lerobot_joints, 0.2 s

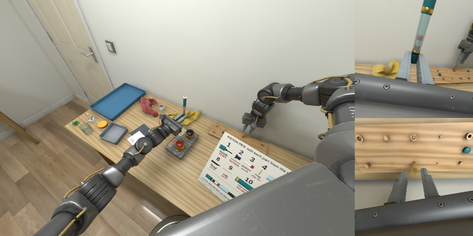R joints 83 65 -120 76 -54 6 142, 445 -596 85, 0 0 -100, 63 78 0, 28. L joints 39 -7 -60 55 -8 12 -152, 597 -237 194, 43 -90 0, -90 -43 -1, 12. Torso joints 877. Base. Head -20 48. Camera 123 -27 751, 63 -23 -74, -34 -94 0
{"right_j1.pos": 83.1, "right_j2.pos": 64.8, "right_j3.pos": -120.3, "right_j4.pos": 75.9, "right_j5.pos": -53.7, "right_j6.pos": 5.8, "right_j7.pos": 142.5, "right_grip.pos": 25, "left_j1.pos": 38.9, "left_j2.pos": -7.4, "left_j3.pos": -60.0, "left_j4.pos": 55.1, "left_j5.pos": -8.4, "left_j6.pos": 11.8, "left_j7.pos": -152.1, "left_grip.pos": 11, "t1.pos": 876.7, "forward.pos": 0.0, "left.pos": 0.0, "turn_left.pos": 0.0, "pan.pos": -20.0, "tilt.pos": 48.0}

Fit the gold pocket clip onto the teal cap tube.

{"right_j1.pos": 81.1, "right_j2.pos": 64.0, "right_j3.pos": -120.1, "right_j4.pos": 74.6, "right_j5.pos": -52.1, "right_j6.pos": 5.9, "right_j7.pos": 142.3, "right_grip.pos": 25, "left_j1.pos": 38.9, "left_j2.pos": -7.4, "left_j3.pos": -60.0, "left_j4.pos": 55.2, "left_j5.pos": -8.3, "left_j6.pos": 11.7, "left_j7.pos": -152.1, "left_grip.pos": 0, "t1.pos": 876.7, "forward.pos": 0.1, "left.pos": 0.0, "turn_left.pos": 0.0, "pan.pos": -19.9, "tilt.pos": 48.0}
